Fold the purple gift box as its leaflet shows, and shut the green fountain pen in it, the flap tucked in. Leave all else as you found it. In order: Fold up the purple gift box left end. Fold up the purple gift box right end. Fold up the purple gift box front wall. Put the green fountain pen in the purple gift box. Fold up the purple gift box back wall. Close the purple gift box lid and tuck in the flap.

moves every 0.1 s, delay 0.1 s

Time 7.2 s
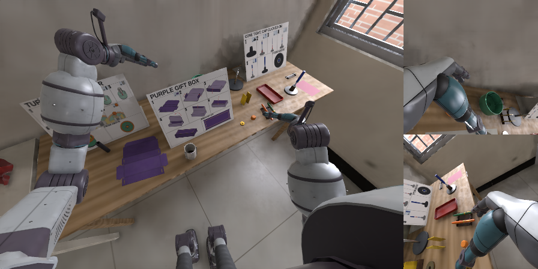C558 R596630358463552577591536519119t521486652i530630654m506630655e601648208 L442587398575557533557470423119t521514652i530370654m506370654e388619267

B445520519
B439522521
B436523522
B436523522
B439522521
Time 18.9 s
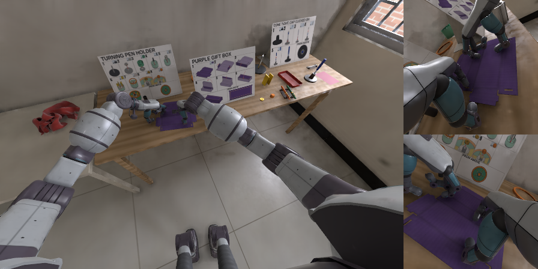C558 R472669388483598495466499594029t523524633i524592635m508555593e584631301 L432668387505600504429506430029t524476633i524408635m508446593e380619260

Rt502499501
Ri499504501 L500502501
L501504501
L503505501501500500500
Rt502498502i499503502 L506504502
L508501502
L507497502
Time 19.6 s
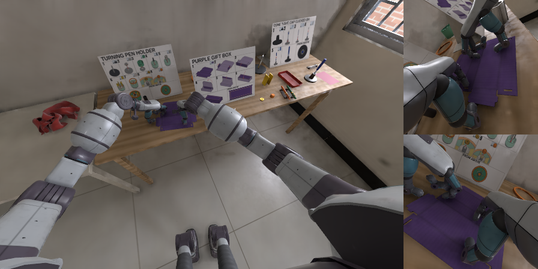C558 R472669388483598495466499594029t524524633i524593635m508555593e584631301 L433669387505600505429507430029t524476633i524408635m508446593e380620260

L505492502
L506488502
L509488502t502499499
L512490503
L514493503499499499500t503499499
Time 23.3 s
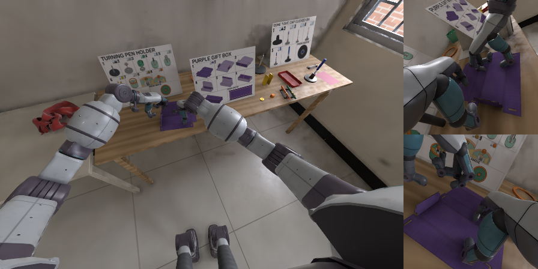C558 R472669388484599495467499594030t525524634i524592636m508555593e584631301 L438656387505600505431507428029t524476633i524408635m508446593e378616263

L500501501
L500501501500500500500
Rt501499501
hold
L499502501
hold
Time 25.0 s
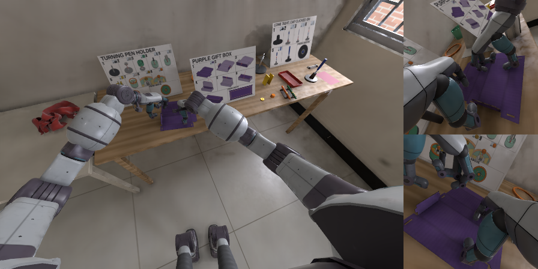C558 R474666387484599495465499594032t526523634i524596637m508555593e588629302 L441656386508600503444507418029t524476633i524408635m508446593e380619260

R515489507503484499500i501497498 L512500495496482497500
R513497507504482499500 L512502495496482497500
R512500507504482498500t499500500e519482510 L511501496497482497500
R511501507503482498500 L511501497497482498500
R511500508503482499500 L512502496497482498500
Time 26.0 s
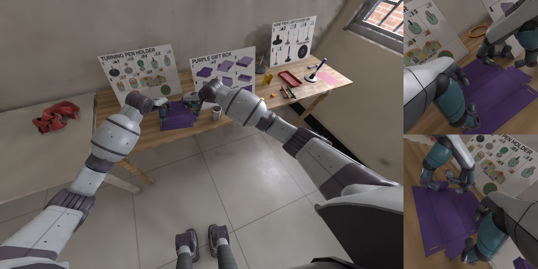C558 R486662395492600502417492556030t524524633i525593635m508555593e602613311 L452663383518598499498499400029t524476633i524408635m508446593e394633255

R511516505502489499500 L501523501500500501500
R507519502500494500500 L501513500
R503511501
hold
hold
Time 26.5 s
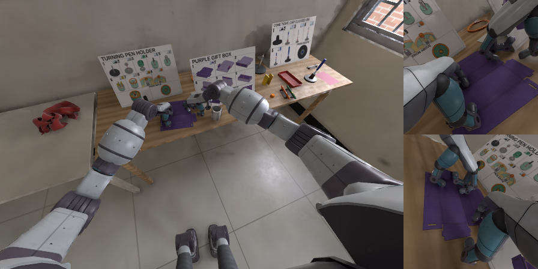C558 R490668397493600503410492543030t524524633i525593635m508555593e602613312 L453670384517599500499500400028t524476632i525408634m508446593e395634255

hold
Lt500501502
Li499499502
R500501502
hold
Li500498502
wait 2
R498504501 L501510499
R496507502500500499500 Lt500502502
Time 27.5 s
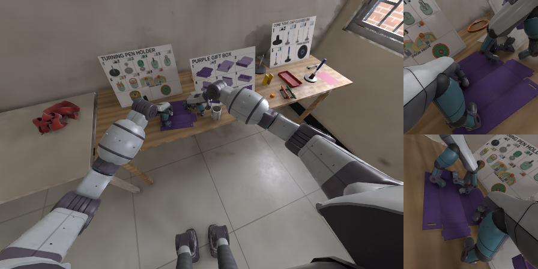C558 R490668397493600503410493543030t524524633i525593635m508555593e602613312 L453669384517599500499500400028t524476633i525408634m508446593e396634255

R493507501 Li499497503
R492502501
R494500500
R495498500
R494493500t503501499 Lt501502503
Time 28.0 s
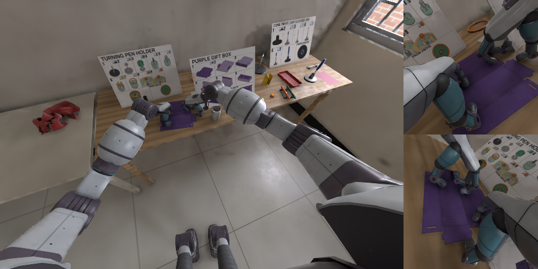C558 R488669397494600503410494543031t522523634i525593635m508555593e600613313 L453669384517599500499500400028t524476633i525408635m508446593e395634255

R493489501t503502499
R497491501t504503499 Li499496503
R503497502 Lt501502502i499496502
R506506502t504503498 L501511499
R506511503 Lt501503502i499496502
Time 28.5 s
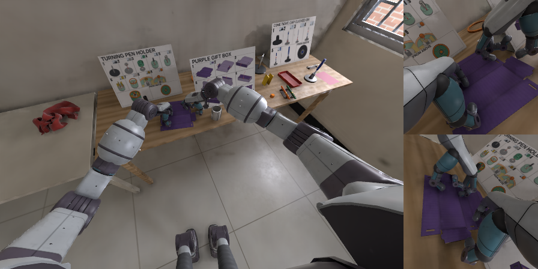C558 R489666398494600503410493543029t525525633i525593635m508555593e601612313 L453669384517599500498500400028t524475634i524408635m508446593e395634255

R504510502t500499500
R502504502t499499501 Li499495502
Rt498499501
hold
Lt501504502
hold
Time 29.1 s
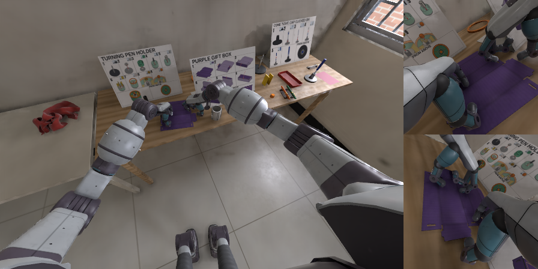C558 R490668398494600503410493543029t524524633i525593635m508555593e601613313 L453669384517599500498500400028t524476633i524408635m508446593e395634255

hold
R500502501
hold
Li499494502
hold
Lt501504502
R499503502
R499505502e500498502 L501510499t501505502i499494502
R497506501
R494503500
R492500499 Li499494502
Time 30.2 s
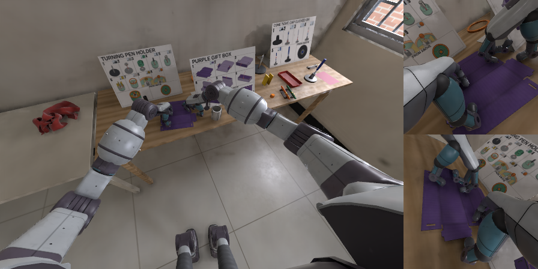C558 R489669398494600503410493543029t524524633i525593635m508555593e601613313 L453669384517599500498500400029t524476633i524407635m508446593e395634255

R494495500
R494490500t501500500
R492488500
R489489500
R487491499t503501499
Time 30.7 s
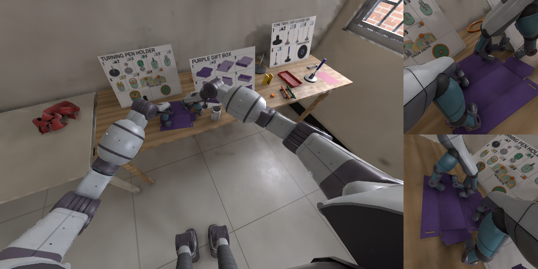C558 R486665397494600503410493543031t523523634i525593635m508555593e600612314 L453669384517599500498500400029t524476633i524407635m508446593e395634255

R485494499500504500500
R484499499500511500500
R484503500499517500500
R487504501499520500500
R488505502499520499500 Li499495503
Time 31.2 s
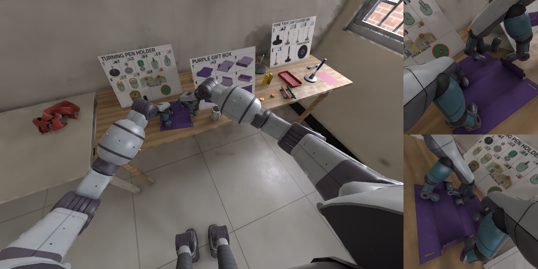C558 R480663397495600503420494560030t525524633i525593635m508555593e595615314 L453669384517599500498500400029t524476633i524407635m508446593e395634255

R489508501499519498500
R490510501498516497500 Li499496503
R491511500498510497500
R493512500498505497500t500501500
R495511500 Lt501504501
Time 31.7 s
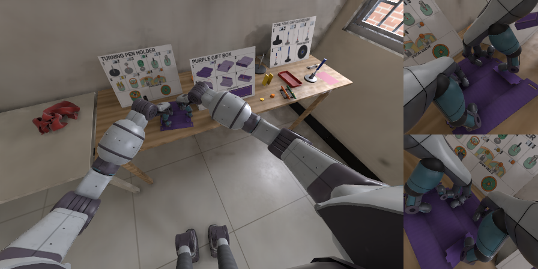C558 R476668397499600500436500577029t525524633i525593635m508555593e587620312 L453669384517599500498501400030t524477633i524407635m508446593e395634255

R497508501
Rt499500500
hold
Rt499499501 Li499496502
hold
Lt500502501
Lt501502501
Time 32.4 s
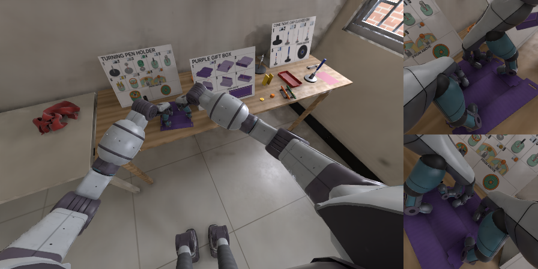C558 R475669397500600500436500577029t524524632i525593635m508555593e586620313 L453669384517599501498501400031t525477633i524407635m508446593e395634255

Rt500499502
R501501501501500501500
R504494501502499501500 Lt501501501
R507488501503495502500t499498501 Li499497503
R508485502503488503500 Lt501501501
R509489501502483503500t500499500e522484506
R510493501501481503500t501501499
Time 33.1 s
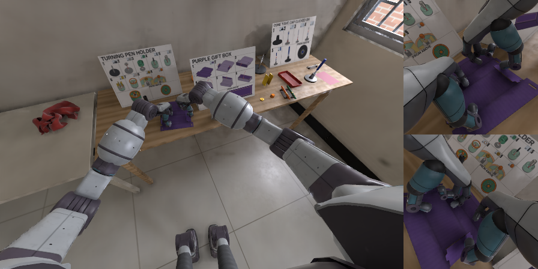C558 R477664397498600503430496572030t524523634i525593635m508555593e591619312 L453669384517599501498501400031t525478633i524407635m508446593e395634255

R511496502501481502500 Li499497502
R512497502500483502500
R511492502499487501500
R512484503499493500500
R508484502
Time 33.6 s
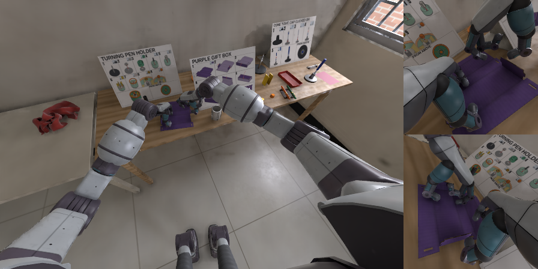C558 R483659397494600504412493547029t525524633i525593635m508555593e600610316 L453669384517599501498501400031t525478633i524407635m508446593e395634254

R504491502
R501499501
Lt502501501
hold
R500501499500497501500t500503500i500496500 L500506500
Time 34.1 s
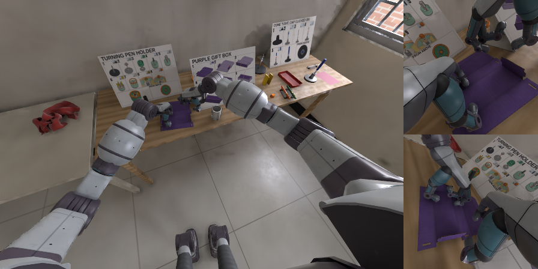C558 R485656397494600504412493546029t525524633i525593635m508555593e601609316 L453669384517599501498501400031t525478633i524407635m508446593e395634254

R500501496500491501500t500506500i501493500 L500499500i499498503
R501502493500487501500t500509500i501490500 L500487498501499501500
R500502491500485501500t499511500i501490500 L502473492506498502500t499499500
R501502490500485502500i500496500 L503467485512498504500t497498500i500501499
R500501489500485502500t500503500 L504472479516498506500i501502497
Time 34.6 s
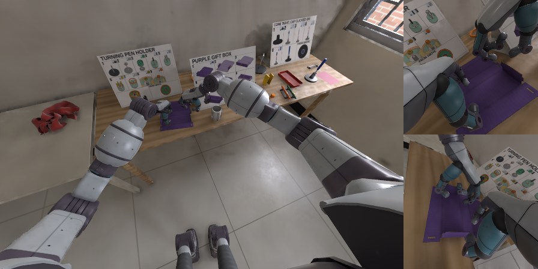C558 R485656393491600503404491526011t524536633i526581635m508555593e602608316 L454660381514599509500509400031t526477634i524405638m508446593e394635250

R500502489500486502500t501498499i501495499m500500499 L504478476518498506500
R500503490499486501500t500494500i500499500m500499500 L505480476519498506500i500501499e498511461
R501503491499486501500t500499500i500498500 L505481477520498507500e501511460
R500502491500485501500t500502500 L506481477520498507500
R500502492500488501500t500508497i501493497m500500498 L505485481515498505500
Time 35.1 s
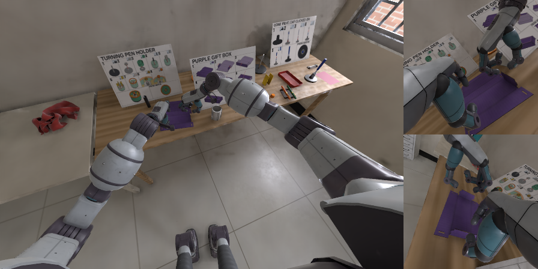C558 R485657388488599501401488501011t524535633i526579635m508554593e601608317 L455648371502591541501541409029t524476634i524407635m508446593e394640231

Rt500501500i500500501m500501500 L502492490508499503500
R501501500t500500501i500500501 L500499498
R500501501499500500500t501505499i501496499m500500499
Rt500500501i500501501m500500501
Ri499502501m500500501
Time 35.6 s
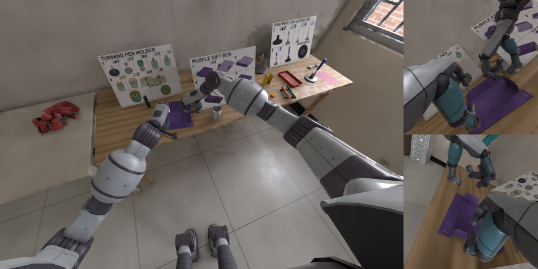C558 R485657387488599499401488496004t525540632i527575634m508554592e600608317 L456646368499588548500548412029t524476634i524407635m508446593e395642226

Ri499504501 L500500499
hold
R501501499 L501500499
R501501498 L501500499
hold
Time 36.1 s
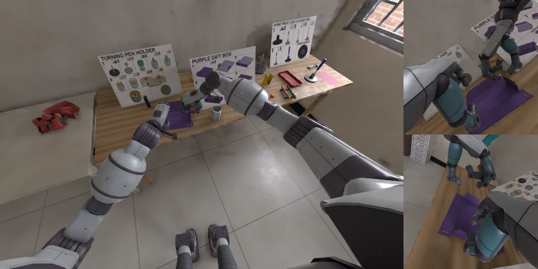C558 R485657386488599499401488496009t524537634i526579635m508555593e600608317 L456646368499588548500548412029t524476634i524407635m508446593e395642226

L500500499
hold
hold
Lt501501502i500498504m500500502
Lt501508511i500489513m500498518
R500500500 Lt500521518i502475518m498476546
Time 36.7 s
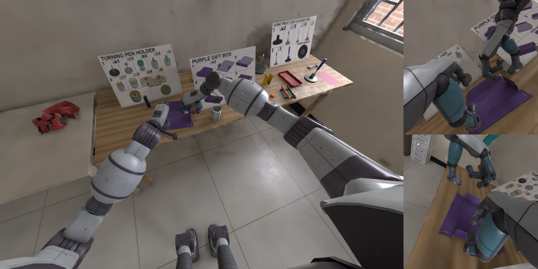C558 R485657386488599499401488496009t524537634i526579635m508555593e600608317 L456646368499588548500548412034t525479638i524403642m508446599e395642226

Lt499531515i503473513m497448555
Lt498528506i506480504m498437538
Lt498516500i504492500m500454513
Lt498506499i502495499m501474501
Lm500486500
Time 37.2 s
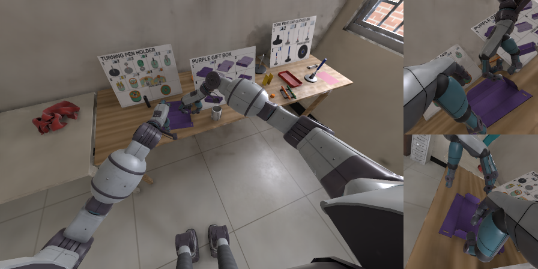C558 R485657386488599499401488496009t524537634i526579635m508555593e600608317 L456646368499588548500548412118t522514652i529372654m506377654e395642226

hold
Rt500503499 Li500502501m500501500
R499508500t500506499i501496500 L501501497503499500500t500496501i500508501m500507500
R499518499t500506500e498504498 L502501493508498500500t500493501i500511501m500511500
R499522498i501495500 L503503490511497501500t500491501i500512500m500511500
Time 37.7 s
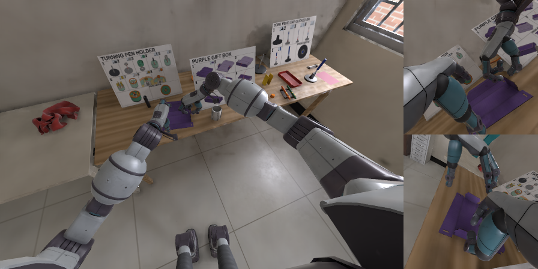C558 R485659386488599499401488496004t524541633i527577635m508555593e600608317 L456646367499587550501550413114t522511653i529377655m506376654e396642225

R499516500i500495500 L503501491512497501500t500490500i500510500m500511500
R499510500t500502500i500495500 L504502491512497501500t500490500i500510500m500510500
Rt500503500i500495500 L503502491512496501500t500489500i501510500m500511500e528513468
Rt500504500i501495500 L503503490513496501500t500489500i501510500m500511500e532513467
Rt500504500i501495500 L504502490513497501500t500489500i500510500m500511500e537512466
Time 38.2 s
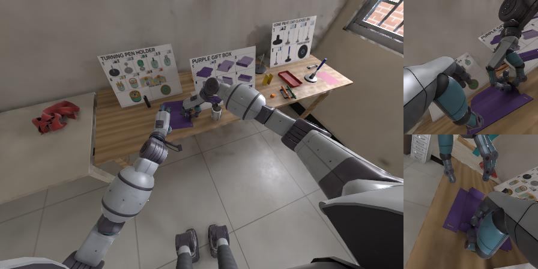C558 R485665386488599499401488496000t524546633i527568635m508555593e599610316 L458646363494573568505568427077t522493653i530396655m506395654e410650207

Rt500504500 L504503490512497501500t500489500i500511500m500511500e543512466
Rt500500499i500499499 L503503491512497501500t500489500i500511500m500511500e550511467
R500496501497500499500t500503497i500497497m500500498 L503504491512496501500t500490500i500511500m500511500e558510467
R500488504492500499500t501506496i501494496m500499496 L503503491513496501500t500490500i500511500m500510500e560508469
R499480507488500498500t501507496i501493496 L503503492512497501500t500490500i500506500m500505500e556504474
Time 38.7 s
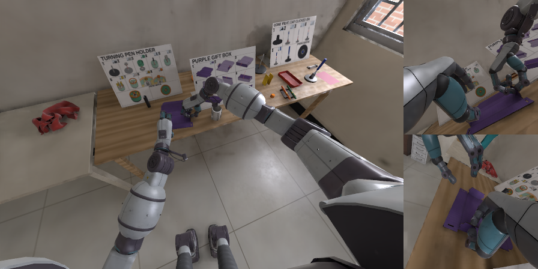C558 R485664386488599497401488496000t524548633i528566635m508555592e598610316 L459646359489559580507581441046t522478653i530412655m506411655e428654194

R499480508485500497500t501507497m500500496 L503505492511497501500t500490500i500504500m500505500e544502480
R498477510484500497500m500500496 L503503494509498501500t500499500i500503500m500502500e527500488
R498479511483500497500m500500496 Lt500501500i500502500m500501500
R498481510485500497500m500500496 Lt500499500m500501500
R498489506 Li500501500
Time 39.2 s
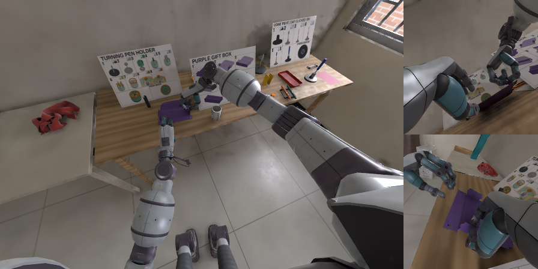C558 R484652390493595468400492499000t524548632i528566634m508554585e586602327 L460647356486547587507588454033t522471653i530418655m506417655e446655185

R499497502497500499500m500500496 Lt500491498i500505498m500503499
Lt500498500i500499500m500501500
Rm500500497 Lt500499500i500498500
Rm500501498
hold
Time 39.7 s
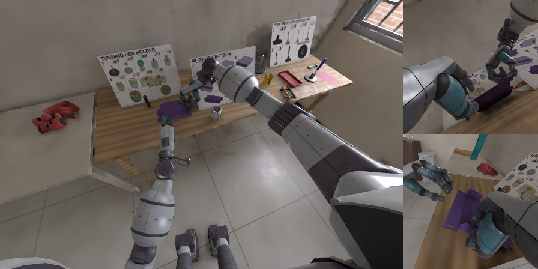C558 R484651390493594466400493499000t524548632i528566634m508554580e585601328 L460647356486547587507588454027t522466653i530418654m506418654e446655185

L499500501
R500500501
hold
hold
hold
L497502509497498496500t500498500i500502500m500503500e503502510
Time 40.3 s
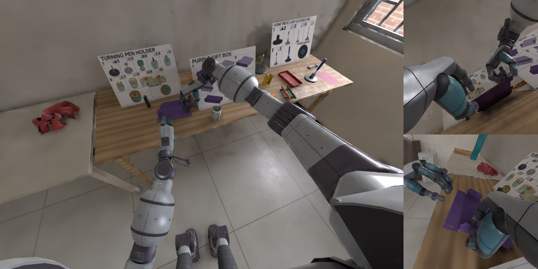C558 R484651391493594466400493499000t524548632i528566634m508555580e584601328 L460647357486547587507588454028t522466653i530418654m506418655e446655185

L494505519494496494500t500496500i500504500m500505500e496504522
L494508526495497495500t500496500i500504500m500505500e484504530
L495511525t500496500i500504500m500505500e475502530
L496510521t500496500i500504500m500505500e477501525
L497506515i500504500m500505500e483500519
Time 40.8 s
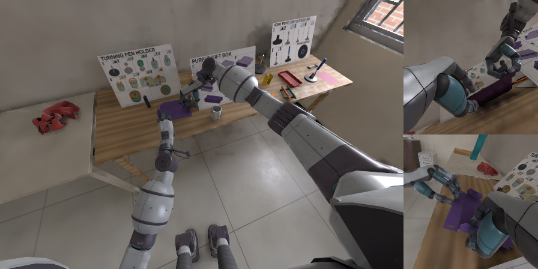C558 R484651391493594466400493499000t524548632i528566634m508555580e584601328 L457651366486553584515585449017t522462653i530423654m506425655e438657198

L499503508t499496500i500505500m500505500e491499510
Lt499496500i500505500m500505500
Lt500496500i500505500m500505500
Lt500496500i500505500m500506500
Lt500496500i500505500
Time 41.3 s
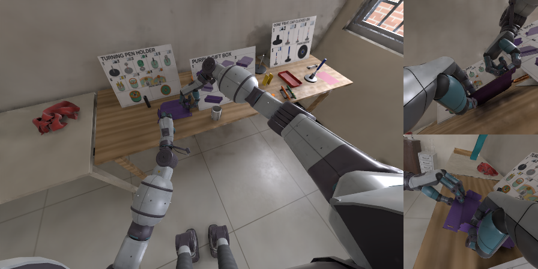C558 R484651391493594466400493499000t524548632i528566634m508555580e584601328 L457652370486553584515585449004t521456653i530430655m506432655e436657201

Lt500496500i500505500m500501499
Lt501488496i500507497m500504497
Lt503475490i499515493m501509495
Lt505465483i499522488m501513493
Lt504468484m501512494
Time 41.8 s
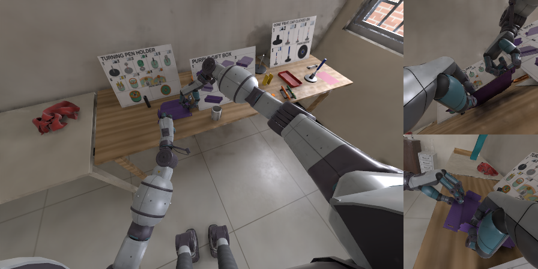C558 R484651391493594466400493499000t524548632i528566635m508555580e584601328 L457652370486553584515585449000t522452652i530434654m506435654e436656201

Lt504467485i500523489m501513494
Ri501494497m500501499
R497500499502499499500t501503499i501497499
R492500499505497497500t500499500i500499500m500499500
R490500499505497496500i500501500m500499501
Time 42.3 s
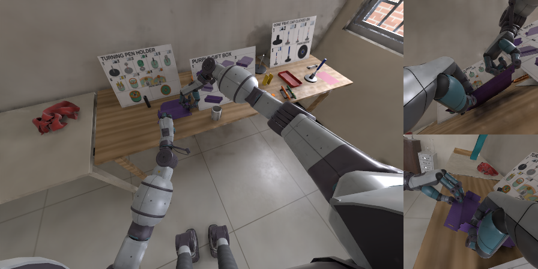C558 R483651391495594467400494498000t524548633i528566635m508556579e584600328 L457652370486552584514585449000t521451652i528435654m507436654e436656201

R491500499
R494500499501499499500t500500499i500501499
R495499499t500500499i500501499
R497496500t500496500i499505499m500500501
R500491502t501492500i499511499m500499507
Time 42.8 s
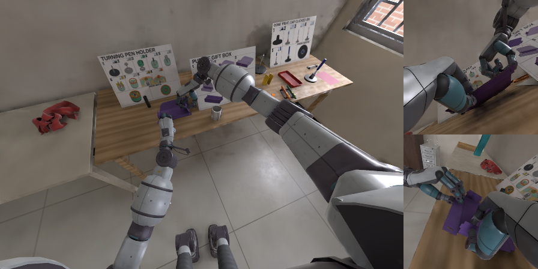C558 R480651390499596471400497495000t523544633i527569635m508555580e582599329 L457652370486552584515585449000t521451652i528435654m507436654e436657201

R503482506t501491500i498511499m500500507
R506471510t500496500i499506500m500500508
R512464514i500500501m500500506e507481509
R520463516t500502500m500500505e511479509
R519473512m500500503
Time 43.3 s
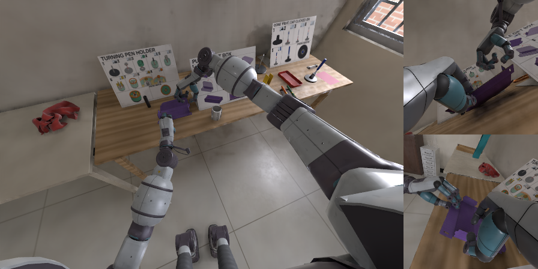C558 R484638395498596471400497495009t524537633i526579635m508554590e584592333 L457652370486552584515585449000t521451652i528435654m507436654e436657201

R511487506 L500500500
hold
hold
hold
hold
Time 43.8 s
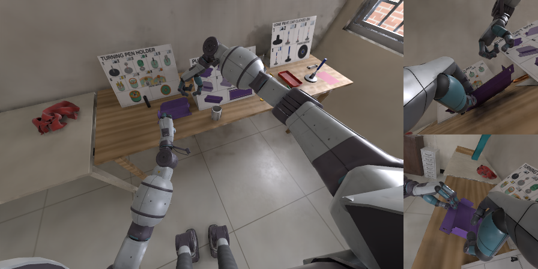C558 R488633397498596471400497495008t524538633i526579635m508554592e586590333 L457652370486552584515585449000t521451652i528435654m507436654e436656201

R517499502500508502500t500498500i500502500 L498506496494500501500
R533499505500515504500 L496511492487501503500
R545499507499519505500 L495514488483501501500
R543499506499519506500 L494514488481501498500
R542499506499520506500e548506473 L493514490480500496500
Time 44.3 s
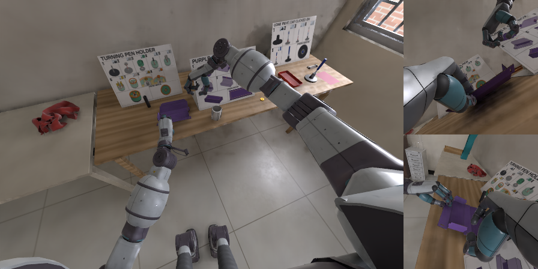C558 R500632399488595472401492515011t524536633i526580635m508554592e602594325 L455657366486566574513575436000t521452652i528435654m508436654e424654201

R541499506499519505500 L493509494479500496500
R542499506499519505500 L495506498479500496500
R542500505500519505500 L497504502479500496500e472490535
R542500505500519505500 L498502505480500496500
R541499506500519506500 L499501507480500496500
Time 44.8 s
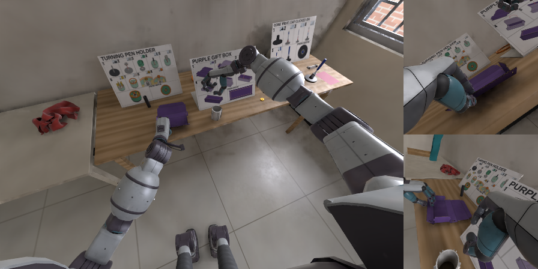C558 R518632402473593477412485545011t524536633i526581635m508554592e620596314 L453662363490586550517551416000t521452653i528436654m508436654e411650212

R541500505499519506500 L499502507479500496500
R541500505499519505500e534495470 L499501507479500496500
R541499505499519505500e533492471 L499500507480500496500
R541499505499519505500 L499501507480500496500
R541500505500519505500 L499502507479500496500
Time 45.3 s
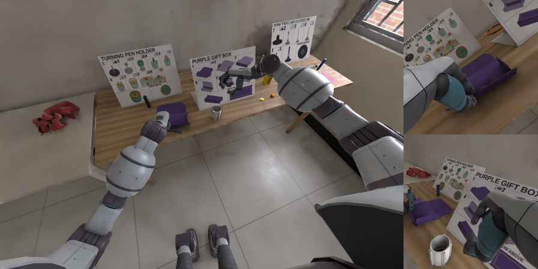C558 R541631406457589489436478574011t524536633i526581635m508554592e641593296 L452663365497599515519516403000t521452653i528436654m508436654e407646235

R540499506500519505500 L499503507479500496500
R540501505499519505500 L499504506480500496500
R540500505499519505500 L499505505480500496500
R540499505500519505500 L499506505481499496500
R540498505500519505500e522480477 L499506505481499497500
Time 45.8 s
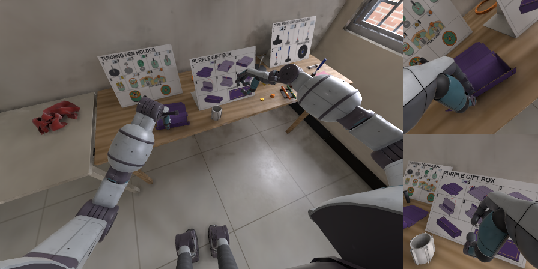C558 R559630409448586503463475589011t524536633i526581635m508554592e651589285 L452663367503599484518484403000t521452653i528436654m508436654e410643251

R540499505500519505500 L499506505483500497500t505465483i501520490m499512494
R540500505499519504500 L499506504486500498500
R539500504499519504500 L499505501498499500500
R539498505500519505500 L500503497511499502500t505464483i501519491m501510495
R539499504500519505500 L500503494518499503500e487512466
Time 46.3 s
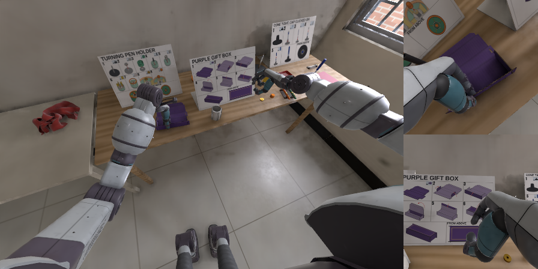C558 R580630412445581520497474597011t524536633i526581635m508554592e661581274 L452663368507593463517462409000t521454653i528436653m505437654e414639263

R538499504499519504500 L500504493520499504500
R538500505499520504500 L500505494520499504500
R539501506499520504500 L500505494519500503500
R539503506500520504500 L500505496512500502500
R539503506500520504500 Li501521490m502509496
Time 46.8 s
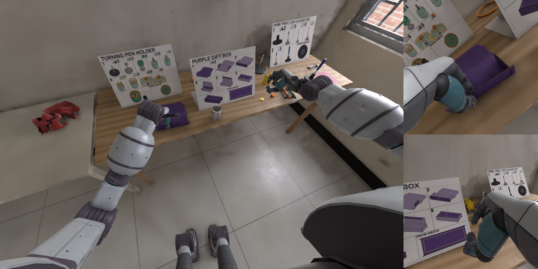C558 R602628416448576539534477591011t524536633i526581635m508554592e662586263 L452663366501600498518498402000t521451652i527435654m505436654e408645243

R539506506499520504500
R539508507499520504500
R539510506499520504500 L500506500501500500500t503467485i499519491m500511495
R539512506499520504500
R538512506499520505500e480531498 Li500520490
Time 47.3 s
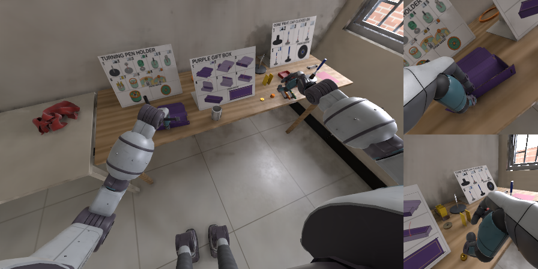C558 R622631419458572554564482574011t524536633i526581635m508554592e656602258 L452663366500600500519500402000t521451652i527435654m505436654e408645243

R537515506499520505500e479529501 Li503523488m502509495
R537514506499520504500
R537515506499520504500 Li500521490
R537515507499520504500 Li499519491m501510495
R537516507498520504500e477521514
